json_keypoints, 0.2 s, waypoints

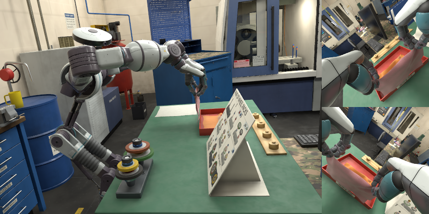R 742 -326 213, 0 0 -100, 100 5 0, 0, tips 22 51 150, 30 69 153, 6 68 152. L 761 -140 213, 0 0 -100, -96 29 0, 0, tips 22 -52 150, 30 -71 153, 6 -70 152. Base. Camera 668 -1687 546, -9 96 -28, 99 6 -11
{"right": {"points": [742.2, -326.5, 333.4, 732.3, -326.8, 213.4, 752.2, -325.8, 213.4], "thumb": [22.4, 50.9, 150.3], "index": [29.8, 69.5, 153.3], "middle": [5.9, 68.2, 152.2]}, "left": {"points": [760.9, -140.0, 332.7, 751.1, -136.9, 212.8, 770.2, -142.8, 212.7], "thumb": [22.4, -52.1, 150.3], "index": [30.0, -70.9, 153.3], "middle": [6.0, -70.2, 152.5]}, "base": [0.0, 0.0, 0.000]}

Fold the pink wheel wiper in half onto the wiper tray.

{"right": {"points": [760.8, -328.9, 328.0, 751.4, -329.2, 207.9, 771.3, -328.2, 208.0], "thumb": [23.3, 58.4, 147.5], "index": [29.3, 63.5, 151.0], "middle": [5.9, 68.1, 152.3]}, "left": {"points": [778.9, -141.3, 327.2, 769.7, -138.4, 207.2, 788.8, -144.2, 207.2], "thumb": [23.3, -58.9, 148.0], "index": [29.6, -64.0, 150.9], "middle": [6.0, -68.9, 151.9]}, "base": [0.1, -0.1, 0.000]}
